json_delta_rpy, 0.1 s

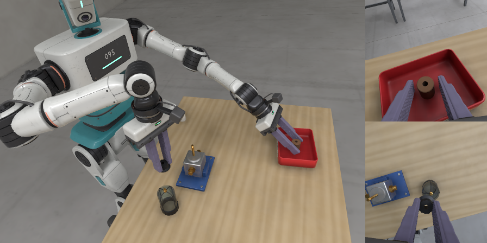R 530 -244 202, 0 0 -100, -20 -98 0, 25. L 802 145 28, 72 5 -69, 7 -100 0, 48. Base. Camera 875 -568 713, -48 61 -63, 84 53 -13

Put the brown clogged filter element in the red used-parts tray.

{"right": {"grip": 0.11}, "left": {"grip": 0.39}}
